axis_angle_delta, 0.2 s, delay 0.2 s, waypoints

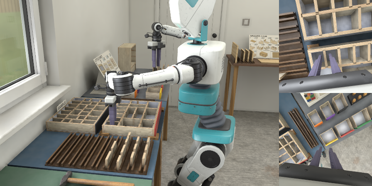R 400 -379 239, 0 0 -100, -45 -89 0, 30. L 459 200 36, 0 0 -100, 20 -98 0, 30. Base. Camera -151 1438 666, 33 -89 -32, -94 -35 0

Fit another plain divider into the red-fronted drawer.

right position: 0.0 -0.1 0.0; rotation: 0.08 0.44 0.90 0.4
left position: 0.0 0.0 3.0; rotation: -0.11 -0.51 -0.85 0.5
base: 0.0 0.0 0.0
